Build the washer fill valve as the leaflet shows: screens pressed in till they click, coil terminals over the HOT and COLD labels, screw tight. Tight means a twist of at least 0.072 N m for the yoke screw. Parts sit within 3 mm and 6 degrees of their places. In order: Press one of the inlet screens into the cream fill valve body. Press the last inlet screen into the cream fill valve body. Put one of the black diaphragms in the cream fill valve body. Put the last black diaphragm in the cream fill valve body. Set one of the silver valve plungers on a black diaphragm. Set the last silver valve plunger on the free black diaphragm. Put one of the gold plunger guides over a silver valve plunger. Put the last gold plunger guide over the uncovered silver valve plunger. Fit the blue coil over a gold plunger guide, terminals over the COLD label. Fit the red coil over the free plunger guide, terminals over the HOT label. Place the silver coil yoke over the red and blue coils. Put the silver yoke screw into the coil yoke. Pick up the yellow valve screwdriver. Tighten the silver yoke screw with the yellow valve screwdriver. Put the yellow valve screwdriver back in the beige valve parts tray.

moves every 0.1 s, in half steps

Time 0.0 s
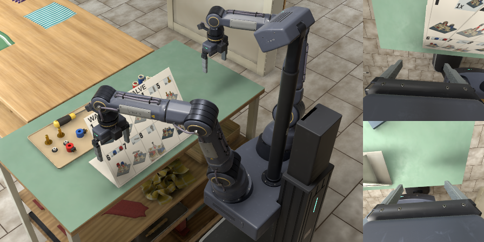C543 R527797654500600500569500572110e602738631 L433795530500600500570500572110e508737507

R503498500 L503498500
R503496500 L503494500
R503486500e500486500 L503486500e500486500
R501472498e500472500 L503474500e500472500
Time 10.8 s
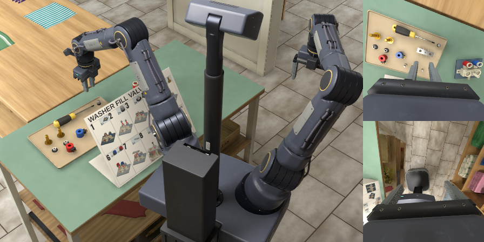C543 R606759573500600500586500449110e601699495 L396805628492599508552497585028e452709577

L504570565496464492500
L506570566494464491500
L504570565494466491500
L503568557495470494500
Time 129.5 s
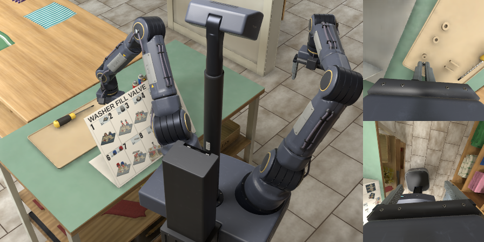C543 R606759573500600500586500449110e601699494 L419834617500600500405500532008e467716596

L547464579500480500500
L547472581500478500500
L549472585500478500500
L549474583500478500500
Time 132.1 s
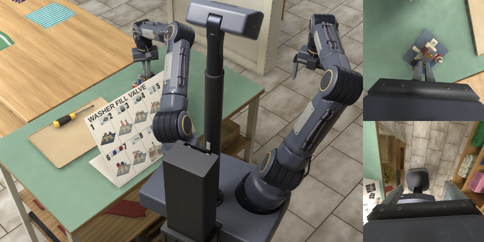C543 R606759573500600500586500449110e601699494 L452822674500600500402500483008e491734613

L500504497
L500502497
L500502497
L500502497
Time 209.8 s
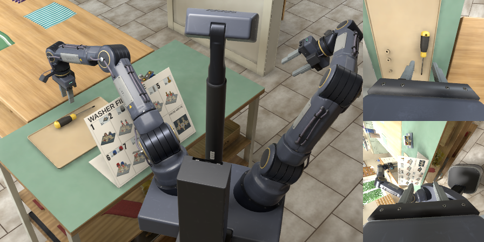C543 R585746578430569518567572482052e600699494 L372816625499600499432500573046e435736583

hold
hold
hold
hold
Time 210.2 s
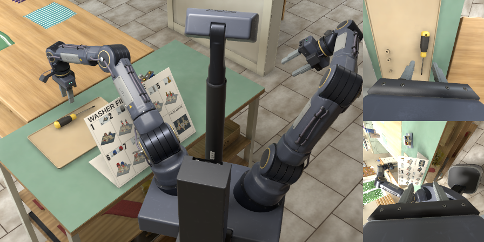C543 R585746578430569518567572482052e600699494 L372816625499600499432500573046e435736583

done
